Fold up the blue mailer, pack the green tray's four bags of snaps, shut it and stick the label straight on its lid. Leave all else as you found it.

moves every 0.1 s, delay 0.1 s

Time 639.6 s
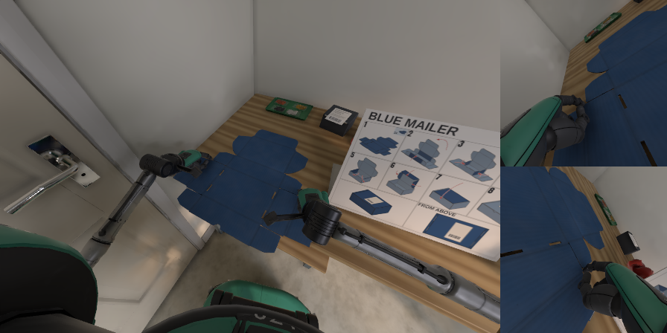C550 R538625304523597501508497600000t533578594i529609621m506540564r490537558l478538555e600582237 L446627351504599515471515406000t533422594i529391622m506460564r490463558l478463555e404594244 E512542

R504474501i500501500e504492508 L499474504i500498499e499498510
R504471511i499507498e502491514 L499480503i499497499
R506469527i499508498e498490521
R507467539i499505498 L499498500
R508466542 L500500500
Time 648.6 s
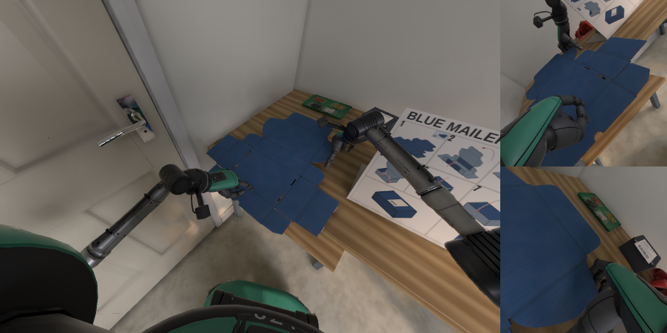C550 R574619360496599491537510592096t535469613i523580605m504584611r487579606l468568591e591574260 L482622320511599507417513447000t533422594i529390622m506460564r490463558l478463555e400591244 E512542

L530499529505500493500
L519500519
L508500507
L501500500501500499500
hold
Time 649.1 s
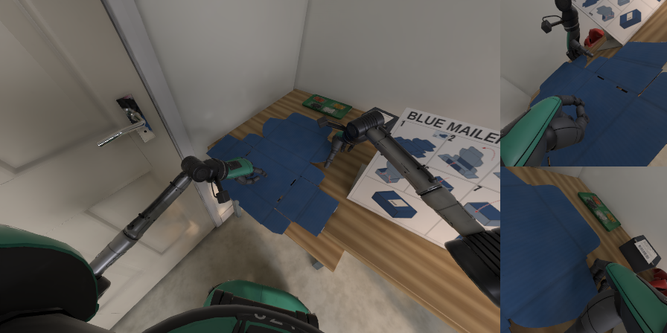C550 R574619360496599490537510592096t536469613i523580605m504584611r487579606l468568591e591573259 L494622331520597512418523448000t533422594i529390622m506460564r490463558l478463555e410596252 E512542

hold
L498508498
L497517496
L497519496
R500497499 L499515499
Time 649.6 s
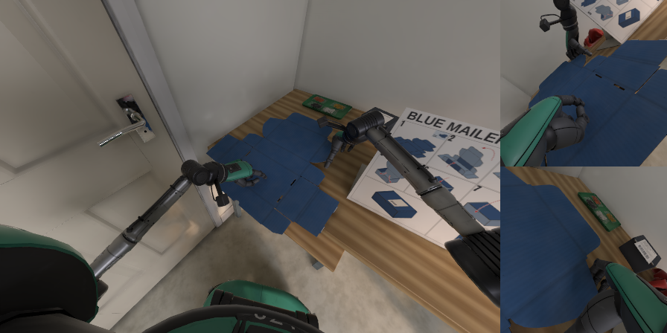C550 R574619360496599490537510592096t536469613i523580605m504584611r487579606l468568591e591573259 L493626331520597513418524448000t533422594i529390622m506460564r490463558l478463555e409596250 E512542

R497485494501498502500e509496496 L500513500
R495473489502495504500 L500515499
R492467485502493506500 L499513499i499503501
R490468483501493506500 Li499505502
R487470481498493504500
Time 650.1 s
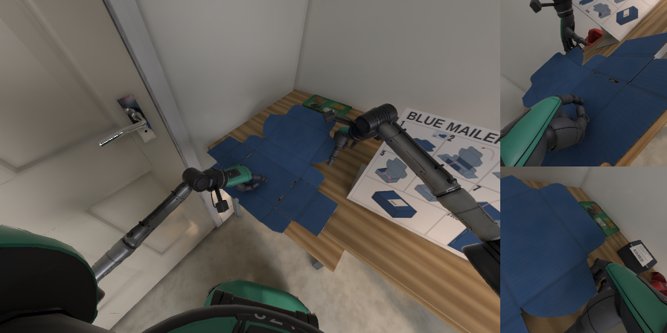C550 R573611357493599492533510594096t536469613i523581605m504584611r487579606l468568591e596572257 L493630331523596514419527448000t533422594i529385619m506460564r490463558l478463555e409596249 E512542

R484473479496493502500
R481476478495493502500 Li499507503
R480479476494492501500 Li499508503
R479483475493490501500 Li499509503
R479487475492487501500 Li499511504
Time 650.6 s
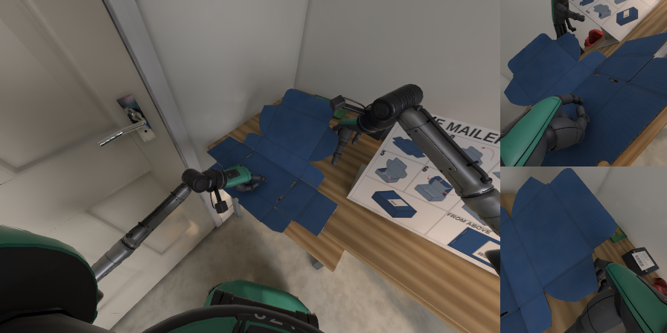C550 R564596344488598486520516597096t536469613i523582605m504584611r487579606l468568591e600570254 L493630331524596515419528448000t533422594i529385619m506460564r490463558l478463555e409596248 E512542

R479492475492485502500 L500508500i499512505
R480496477492484502500 Li499512505
R483501480492484502500 Li499512505
R485503483493483502500 Li499511504
R487506485493482503500 Li499512505
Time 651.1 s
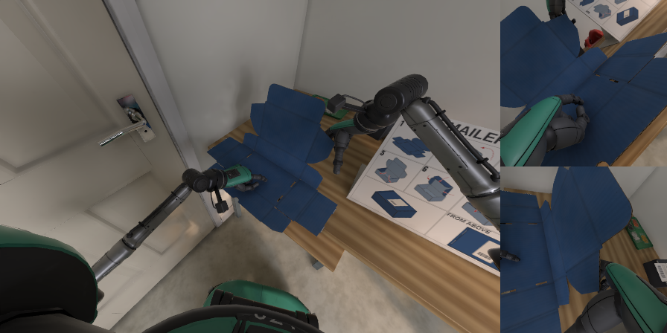C550 R554592331492595470494529595096t536469613i523581605m504584611r487579606l468568591e600570255 L494630331524596515419528448000t533422594i529386619m506460564r490463558l478463555e409596249 E512542

R487508488493482503500
R488511491493482502500 Li499513505
R489513495494482501500 Li499514505
R487517499496483500500
R484519503498485499500 Li499515505
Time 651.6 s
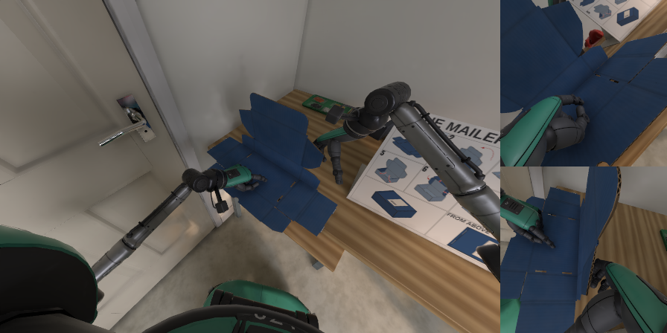C550 R547596324500591458464539585096t536469613i523580605m504584611r487579606l468568591e598571256 L494630331524596515419528448000t533422594i529387620m506460564r490463558l478463555e409596249 E512542

R480523509500489497500
R477525514502493495500 Li498515505
R476527516503496493500 Li498516505
R477528516505498491500
R479530509506500489500 Li498517505
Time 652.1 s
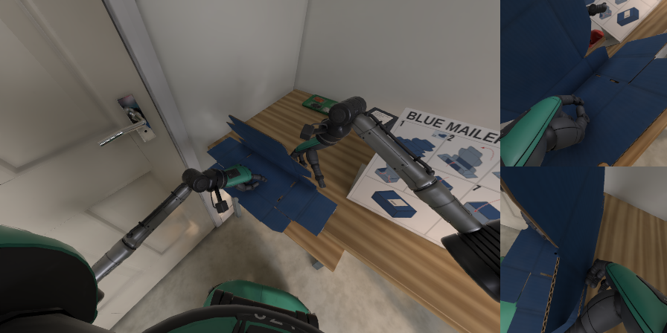C550 R538608329514590459452542577096t536469613i523579604m504584611r487579606l468568591e589572263 L494630331524596515419529448000t533422594i529387620m506460564r490463558l478463555e409596249 E512542

R482530501507500489500e489505503 Li498517505
R488521498505500493500 Li498518505
R497509499501500498500
R507496504496500505500 Li499518505
R517484509492500510500 Li499518505
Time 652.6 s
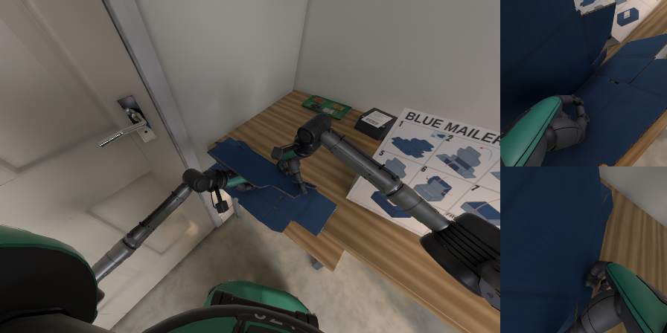C550 R531617332525591468457541581096t536469613i522575602m504584611r487579606l468568591e584574265 L494630331524596515419529448000t533422594i528389621m506460564r490463558l478463555e409596249 E512542

R526477511492500511500
R533477510494500510500 Li498519505
R538484508497501509500t505498497
R542491507500503507500t509497496
R544496507502505506500t510498496 Li498519505
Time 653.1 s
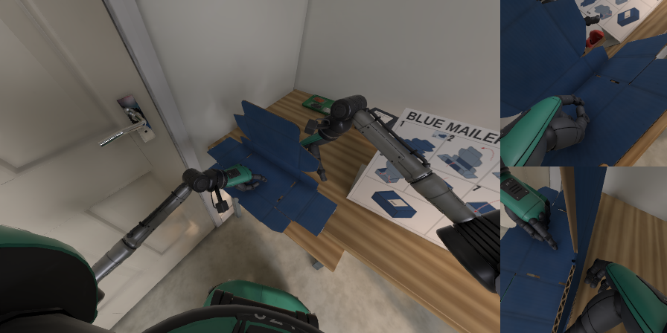C550 R544608335509590458450541576096t537468613i523580605m504584611r487579606l468568591e589570264 L494630331524596515419529448000t533422594i529389621m506460564r490463558l478463555e409596249 E512542

R544497505503506505500t506500498
R540493496504508503500 Li498520505
R533487485506510500500t501501500
R525481474508513496500
R519478466509514494500 L498508499
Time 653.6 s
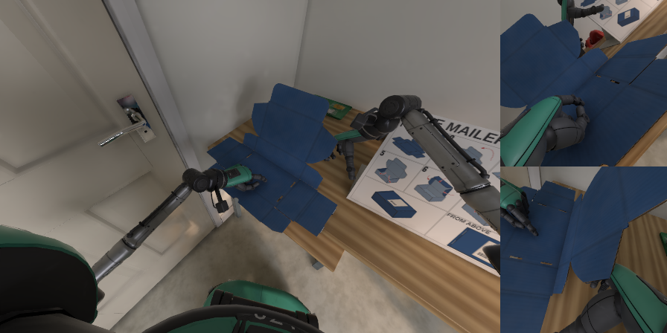C550 R564604334498593464457532585096t547467609i523580605m504584611r487579606l468568591e601570253 L494630331525596515419529448000t533422594i529390621m506460564r490463558l478463555e409596249 E512542

R516477462510515493500e532488453 L497497499e503502503
R514478463509515493500 L495483501497499505500
R505483468507515495500 L493468504496497506500
R497488475504515496500 L491460506496496507500i499504501
R495495486502510498500 L493472504497497505500i501491498
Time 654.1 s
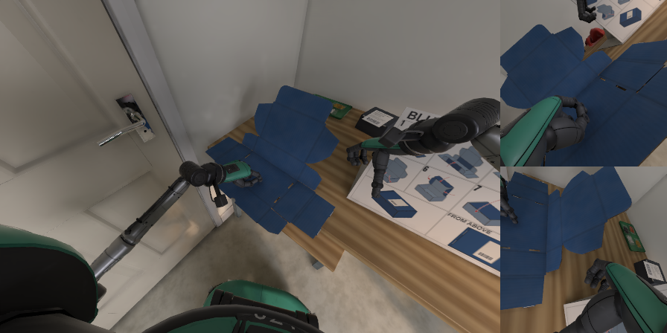C550 R572593316501598481484519597096t547468609i523580605m504584611r487579606l468568591e615564231 L492623331520597512419524446000t533422594i527408626m506460564r490463558l478463555e409596251 E512542

L497489502i501488497
R499500500 Li501488497
R500500500499500500500 Li501490497
hold
R498500499499501500500 L499497500499499501500
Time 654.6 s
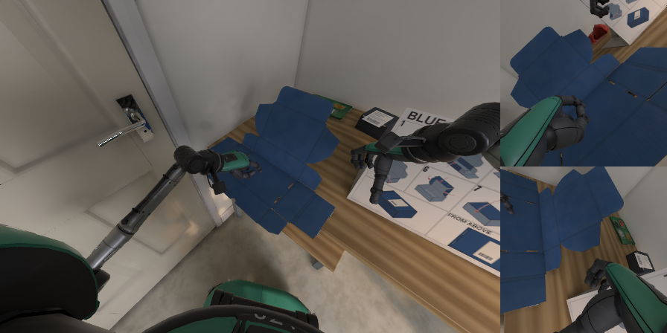C550 R571592313501599483494517598096t547468609i523580605m504584611r487579606l468568591e616563228 L490616332515598510420519443000t533422594i528393622m506460564r490463558l478463555e409595254 E512542

R492500496499508500500 L494479503497496504500
R485501492499515500500 L488459508494493508500
R480502490499518500500 L485449511492491510500
R477503490498519500500 L486451510492491509500
R476503491498519500500 L492468506495495506500
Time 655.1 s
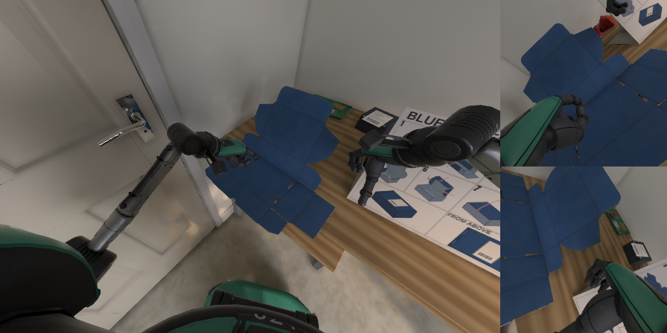C550 R565592310498598482511519598096t547468609i523580605m504584611r487579606l468568591e614565231 L486602335505600504424507436000t533422594i529390621m506460564r490463558l478463555e411592265 E512542

R477502492498518500500 L497487502
R485501495499511500500
hold
hold
hold
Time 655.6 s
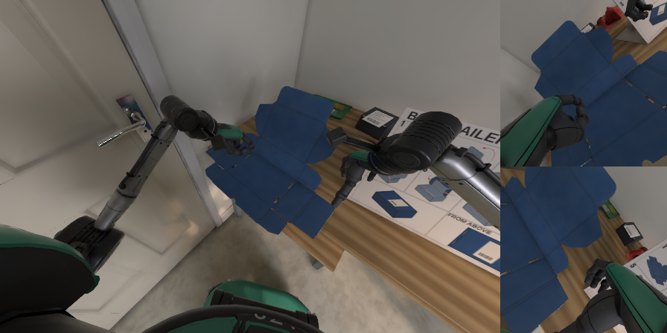C550 R557593307493598481534520592096t547468609i523580605m504584611r487579606l468568591e609571237 L483594336500600500426500432000t533422594i529390621m506460564r490463558l478463555e412589272 E512542

Rt503500500i500501502l499500500
Rt497503503i500506511m501503503r500495498
Rt482510510i500515519m501509509r501480491l502492497
Rt473515511i500518516m501517512r502467475l507479487
Rt479515509i500514507m501516509r503470466l510474477
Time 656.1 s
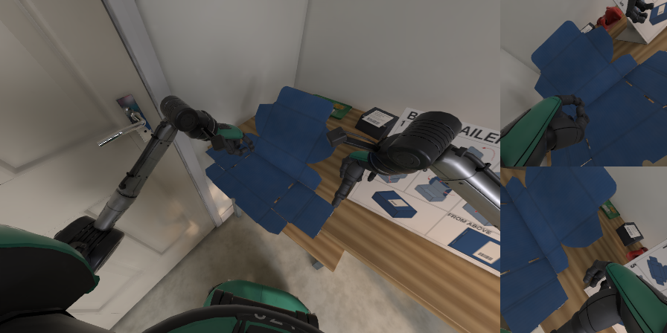C550 R557593307493598481533520592096t546470612i523585613m505586613r487575605l467568591e609571237 L483594336500600500426500432000t533422594i529390621m506460564r490463558l478463555e412589272 E512542

Rr502483472l504480475
Rt491505502i501505500m501505502l503492485
Rr501499495l502499494
Rl501499497
Rr500500499l501499497 Lt500502502m500500501
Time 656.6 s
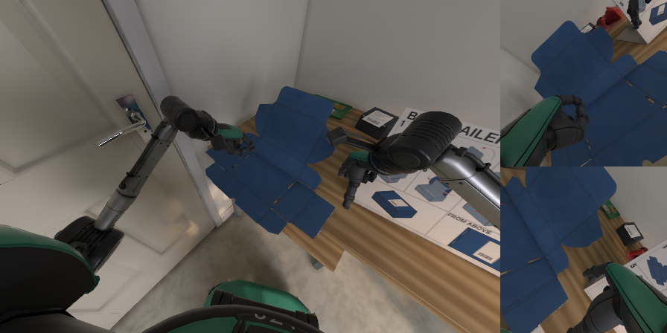C550 R557593307493598481533520592096t516487623i524606624m507606625r490540567l478540563e609571237 L483594336500600500426500432000t533422594i529390621m506460564r490463558l478463555e412589272 E512542

Rl500500498 Lt499515515i498501501m500503511r500502504l500500501
Rl500500499 Lt493547531i495503503m499490541r500501529l502504513
Lt489573528i493504503m499459557r498479555l500493541
Lt487566514m498435545r498443556l494459551
Lt488546498m499446519r498432532l494429530
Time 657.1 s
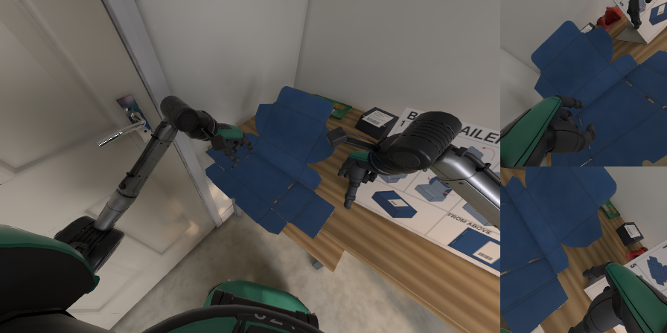C550 R557593307493598481533520592096t515488623i524605625m507606625r490540566l478539560e609571237 L483594336500600500426500432011t529451619i525391623m505459593r490467577l479467564e412589272 E512542

Lt493523495r500458508l496445507
Lm500490499r500483498l498476495
Lr500491498l499491496
hold
hold
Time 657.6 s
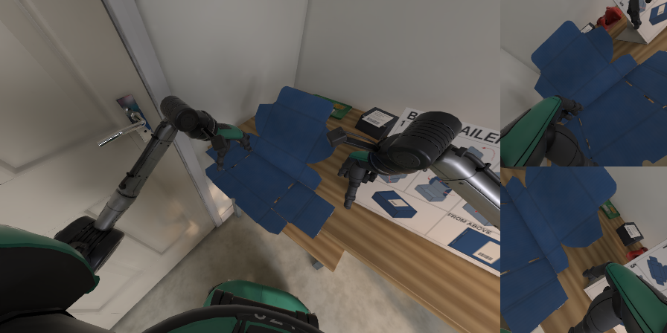C550 R557593307493598481533520592096t515488623i524605625m507606625r490540566l478539560e609571237 L483594336500600500426500432096t515512623i521394624m504395625r488397622l473399604e412589272 E512542

B498501497
B495503487
B490506472
B485509458
B480512446
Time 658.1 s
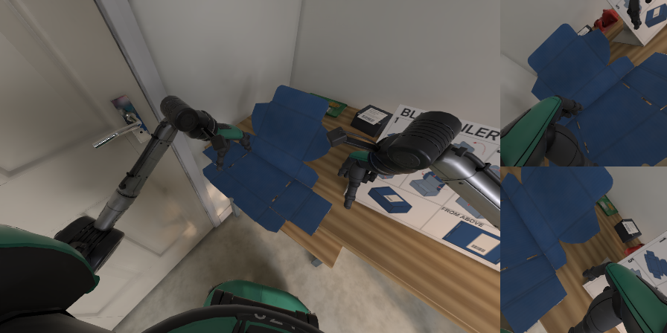C550 R557593307493598480533521592096t515488623i524605625m507606625r490540566l478539560e609571237 L483594336500600500426500432096t515512623i521394624m504394625r488393621l472397603e412589271 E512542

B476514436
B474516428
B473517424
B473517423
B474516426
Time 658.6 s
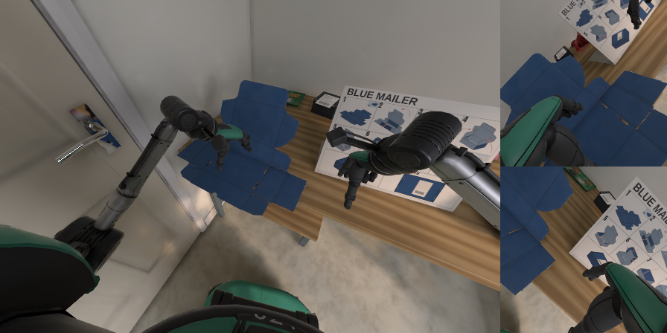C550 R557593307493598481533520592096t515488623i524605625m507606625r490540566l478539560e609571238 L483594336500600500426500432096t515512623i521394624m504394625r488393621l472397603e412589272 E512542

B476515433
B479513442
B483510453
B488507467
B493504483
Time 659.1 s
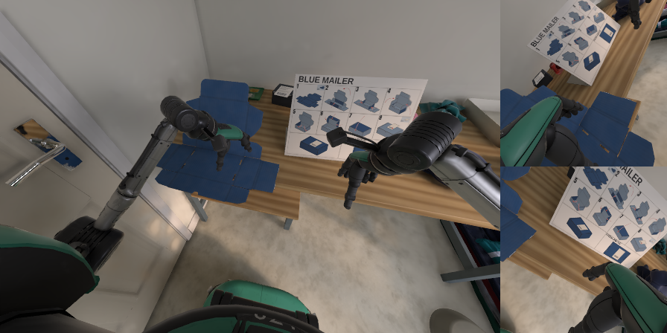C550 R557593307493598481533520592096t515488623i524605625m507606625r490540566l478539560e609571236 L483594336500600500426500432096t515512623i521394624m504394625r488393621l472397603e413589273 E512542

hold
hold
hold
hold
hold
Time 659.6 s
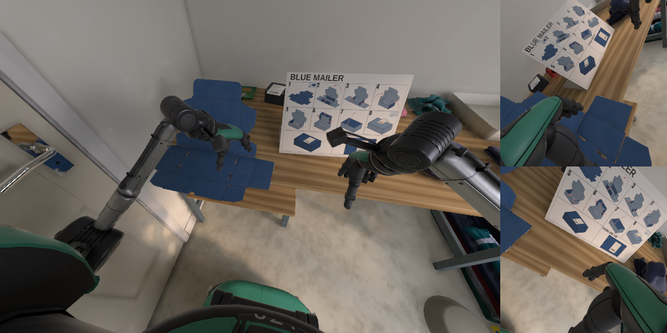C550 R557593307493598481533521592096t515488623i524605625m507606625r490540566l478539560e609571237 L483594336500600500426500432096t515512623i521394624m504394625r488393621l472397603e412589272 E512542

R500498499 L500498500
R500493500e495501499 L500492500e494488502
R500484500e489498497 L500484500e488475502
R500479500e486493495 L499478500501500500500e487466501
R500480499e487492494 L499480499e489467499
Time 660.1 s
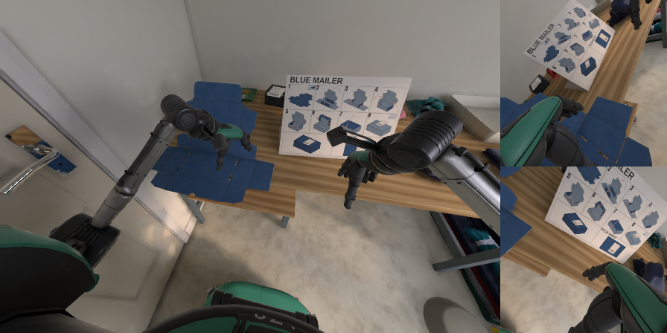C549 R557592308493598481533520592096t515488623i524605625m507606625r490540566l478539560e607573238 L483594337500600500426500432096t515512623i521394624m504394625r488393621l472397603e410587274 E512542

R500487499e487497495 L500487499e490474500
R500496500e489505497 Le492485501
Re494507499 L500501501499500500500
hold
hold
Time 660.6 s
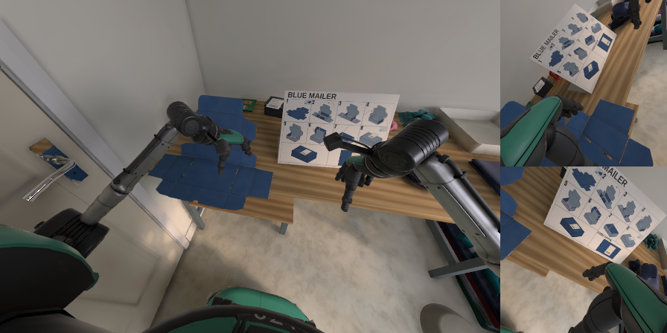C548 R557595311493598481533521592096t515488623i524605625m507606625r490540566l478539560e602581239 L484596340500600500426500433096t515512623i521394624m504394625r488393621l472397603e407583277 E512542

hold
R482508498506496499500 L484505502495496503500
R464518497511493499500 L468512505491492506500
R454523497513491498500 L460516508488490508500
R454522498514491498500 L460517508488490508500
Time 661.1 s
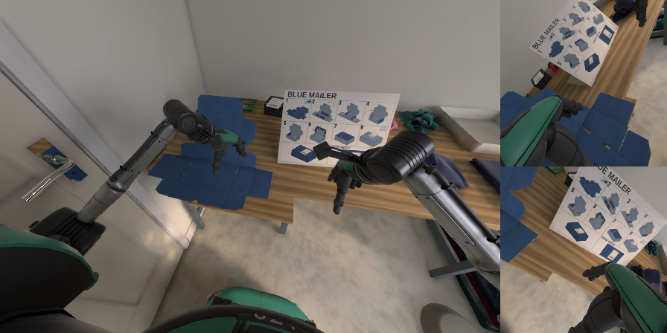C548 R553597311495599486530515594096t515488623i524605625m507606625r490540566l478539560e600583238 L480597341497600495429495430096t515512623i521394624m504394625r488393621l472397603e404582277 E512542

R455522498514491499500 L461516509488490508500
R456523498514491499500 L461516509488490509500
R456523499514490499500 L462516509488490509500
R456524500514490499500 L462517509488490509500
R456524501514491499500 L462517511489490508500
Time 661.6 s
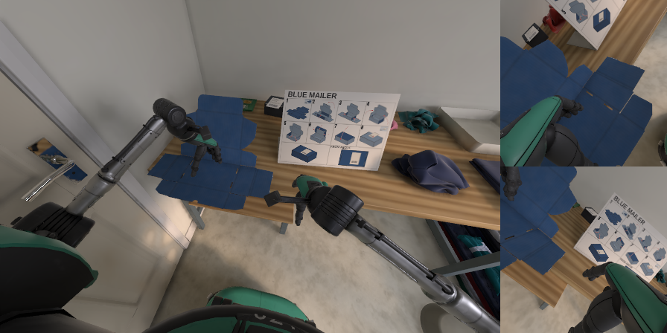C548 R530608310498600509514491599096t515488623i524604625m507606626r490540566l478539560e593590235 L459606344485595472445469422096t515512623i521394624m504394625r488393621l472397603e401578278 E512542

R456524501514491499500e484511497 L462518511489490508500
R457524501514491499500e483510499 L462518511488490508500
R457524502514491499500e482510499 L465517510489491508500
R457525502514491499500e479511500 L478510507493495505500
R460522503513491499500 L491503503498498503500
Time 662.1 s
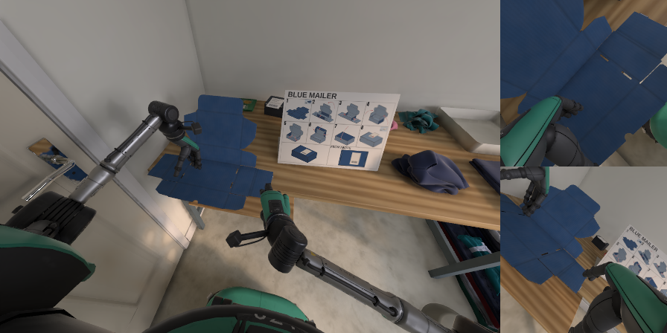C548 R507620312497594533497467594096t515488623i524604625m507606626r490540566l478539560e584596234 L439615349480584449465446424096t515512623i521394624m504394625r488393621l472397603e403575282 E512542

R474515502509494500500 L499500500
hold
R500501500
R502500500500500500500
hold
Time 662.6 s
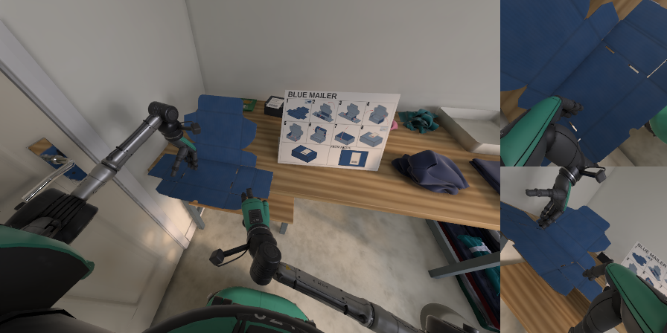C548 R493628313493588547488453587096t515488623i524604625m507606626r490540566l478539560e578599234 L435617350478581446470441425096t515512623i521394624m504394625r488393621l472397603e403574283 E512542

hold
hold
R501499501
hold
hold
R500500500
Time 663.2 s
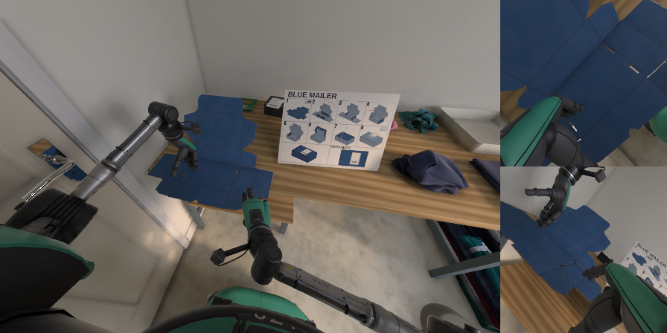C548 R493628313493588547488453587096t515488623i524604625m507606626r490540566l478539560e578599234 L435617350478581446470442425096t515512623i521394624m504394625r488393621l472397603e403574283 E512542

hold
R496502496501496500500 L503505500
R489505489503489501500 L510515500
R484507485504484501500 L512521499
R482509485504483501500 L509520499
R476512488505484502500 L504516499
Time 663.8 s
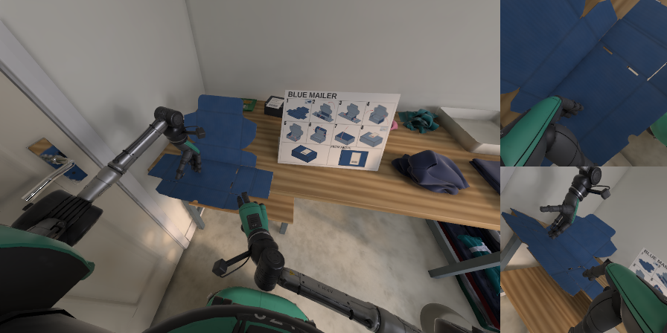C548 R489629309486587548477450583096t515488623i524604625m507606626r490540566l478539560e581598233 L438622350478581446470441425096t515512623i521394624m504394625r488393621l472397603e405576283 E512542

R467517491505486502500e491503505 L502514499
R461522494505489503500e480507506 L500510500
R461528497504490503500 Lm500497500
R467536501505493503500 L499508498i500498499m501495500
R476543507506497503500e468510497 Li500497499m501494500
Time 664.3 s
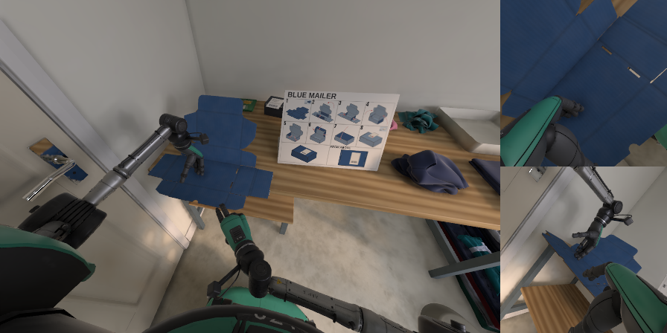C548 R474637306473582551461442572096t515488623i524604625m507606626r490540566l478539560e575600235 L439626351479582447470443423096t515512623i521396625m504398626r488393621l472397603e405578283 E512542

R485539513505499503500 Lm501493499
R494523522 L499507497i500495498m501491499
R499504523 Li499495498m501490499
R501489515500500501500 Li499494498m501490499
R501481507 Lm501489499
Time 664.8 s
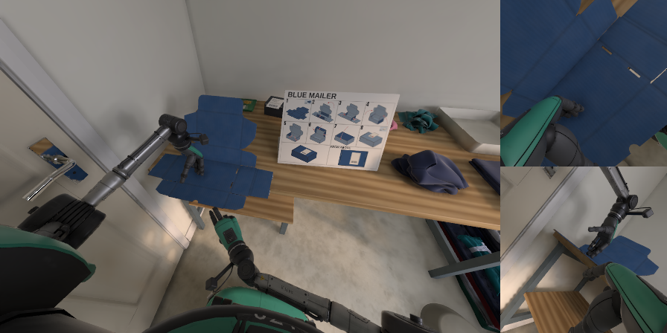C548 R465653313467577555460436565096t515488623i524604625m507606626r490540566l478539560e563602237 L439626351479583448470444423096t516512623i521397625m504398625r488393621l472397603e405578282 E512542

R501477504m499502499 Li499494498m501488499
R500477506502500501500 Li499495498m501488499
R500477510507501504500m498505498 Lm501488499
R500478513509503505500m498507498
R500480515507505505500m498509498 Li500498499m501488498
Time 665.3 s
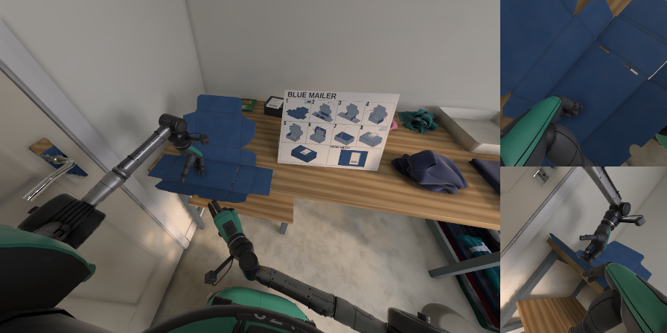C548 R465643315465573558462432563096t515488623i524604625m507601626r490540566l478539560e565602237 L439626351479583449470444423096t516512623i521392623m504396625r488393621l472397603e405578282 E512542

R500482519504508503500m498509498 Li501500500m500488498
R500485523502511501500m498509499 Li501502501m500489499
R500488524499513500500m499509499e481500506
R500491524496514499500m499508499
R500495523494514498500
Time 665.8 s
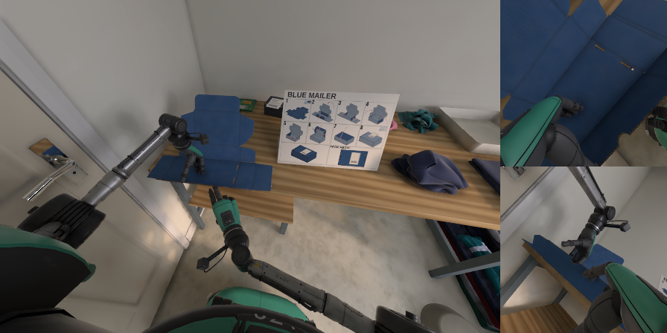C548 R465634324471568568474426562096t515488623i524604625m506606625r490540566l478539560e559602239 L439626351479583449470445422096t515512623i521394624m504393625r488393621l472397603e405578283 E512542

R500499522492514498500 Lm500491499
R501503522490513497500m498503499e475497510
R502506523489512497500e479493517 Lm500492499
R502506515492507498500m498499501e491494515 Lm500492500
R502502500499499500500m497497501
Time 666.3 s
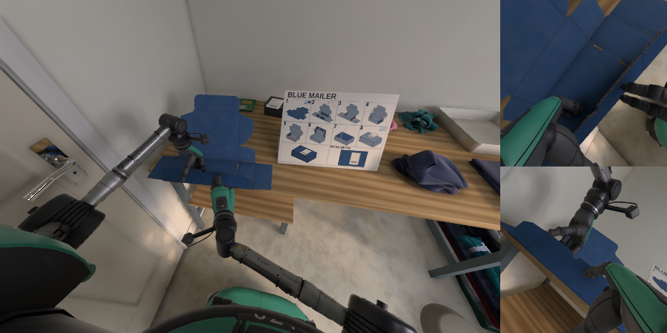C548 R465633335488576563486436575096t515488623i524604625m507612623r490540566l478539560e548601244 L440626351479584449470445422096t515512623i521394624m504392625r488393621l472397603e405578283 E512542

R502499487505493501500m498496501 Lm499492500
R501498483507491502500m498495501
R500498487505493501500m499496501
R500500494502496501500 Lm500492499
hold
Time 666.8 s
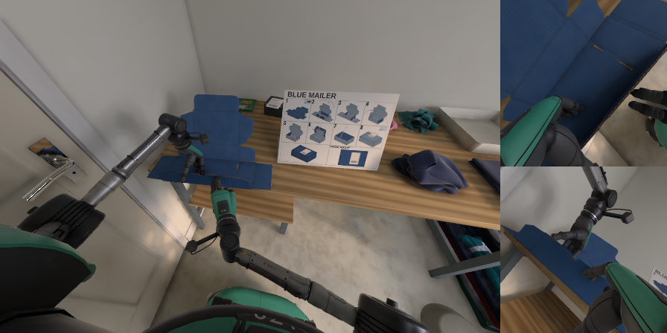C548 R465632330482573566481431570096t515488623i524604625m505607625r490540566l478539560e554601242 L439626351479584449469445422096t515512623i521394624m504393625r488393621l472397603e405578283 E512542

R499501501500500500500
R499501501m500502500
Rm501502500
hold
Rm501502500 Lt500482502m500493500
Rm501503500 Lt499471502
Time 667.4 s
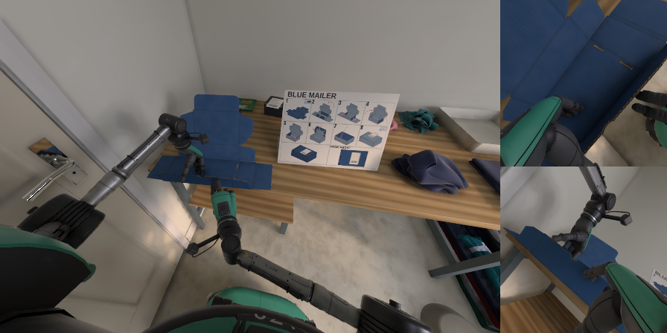C548 R465632329481572567480430569096t515488623i524604625m506605625r490540566l478539560e555602242 L440626351479584449469445422096t515512623i521394624m504393625r488393621l472397603e405578282 E512542

Lt499466501
Lt500476499
hold
Rm500500499 Lt501484497
Rm500499500 Lt502482496
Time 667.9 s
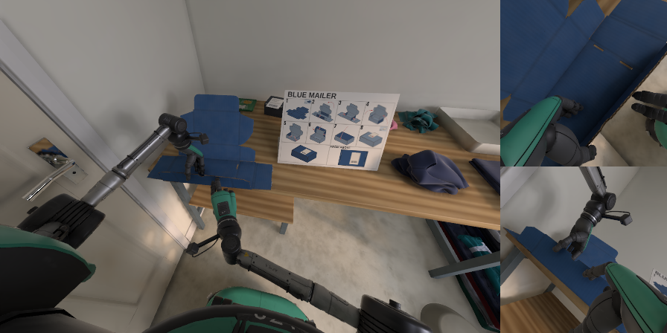C548 R465632329481572567480430569096t515488623i524604625m506608626r490540566l478539560e555601242 L440626351479584449469445422069t515477625i521394624m504393625r488393621l472397603e405578282 E512542

Lt502482496
Lt502488498
Lt501498500
Lt500508502
hold
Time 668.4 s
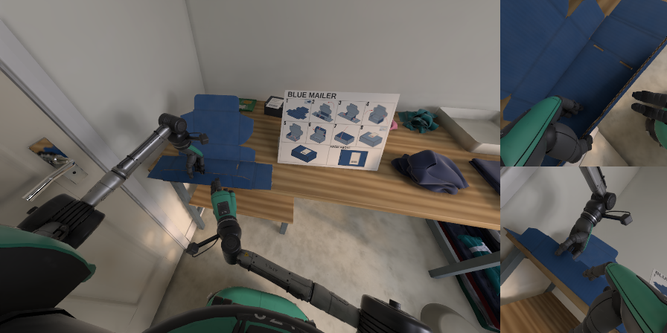C548 R465632329481572567480430569096t515488623i524604625m506607625r490540566l478539560e555601242 L439625351479584449469445422054t516462623i521394624m504392625r488393621l472397603e405578282 E512542

Lt498509502
Lt497510501
Lt496510500
Lt496505499
Lt497497498
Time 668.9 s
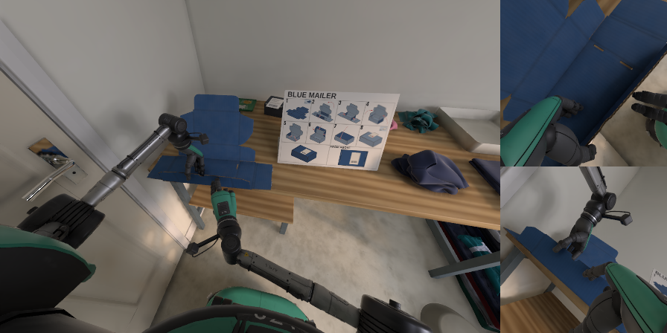C548 R465632329481572567480430569096t515488623i524604625m506607625r490540566l478539560e555601242 L440626351479584449469445422068t515477625i521394624m504393625r488393621l472397603e405578282 E512542

Lt498495498
R504497497497500499500
R514491488491499498500
R524484482486499496500e530499494
R532480484484500496500e533495498
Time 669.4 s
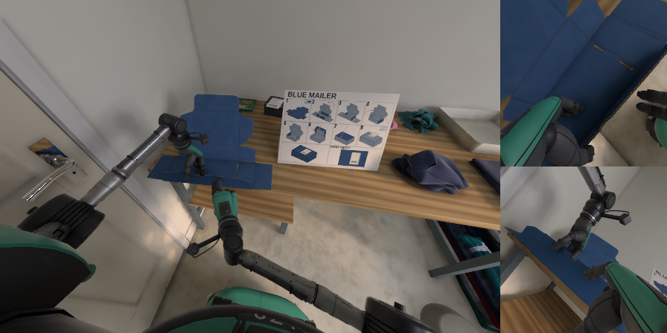C548 R466631328481574565480433571096t515488623i524604625m506607626r490540566l478539560e558602240 L440626351479584450469445422069t512477623i521394624m504393625r488393621l472397603e405578282 E512542

R537478489483502495500e531493502
R542477494483504495500e528491504
R541476500482505495500e523489510
R537476509482504495500
R530476517482501495500
